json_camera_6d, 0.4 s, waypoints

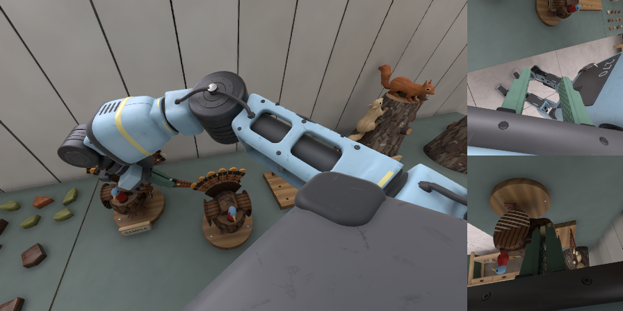R -184 77 510, 62 46 64, -27 -63 72, 5. L -355 168 69, 54 23 81, 84 -20 -50, 37. Base. Head -40 42. Camera 582, 0 -75 -66
{"right": {"position": [-0.184, 0.077, 0.510], "rotation": [-0.739, 0.618, 0.267, -0.269, -0.635, 0.725], "gripper": 0.005}, "left": {"position": [-0.355, 0.168, 0.069], "rotation": [-0.051, -0.951, 0.304, 0.842, -0.205, -0.500], "gripper": 0.037}, "base": [0.000, 0.000, 0.000], "head": [-0.697, 0.725]}

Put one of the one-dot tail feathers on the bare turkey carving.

{"right": {"position": [-0.180, 0.078, 0.513], "rotation": [-0.740, 0.618, 0.266, -0.268, -0.633, 0.726], "gripper": 0.000}, "left": {"position": [-0.355, 0.168, 0.069], "rotation": [-0.051, -0.951, 0.304, 0.842, -0.205, -0.500], "gripper": 0.037}, "base": [0.000, 0.000, 0.000], "head": [-0.697, 0.725]}
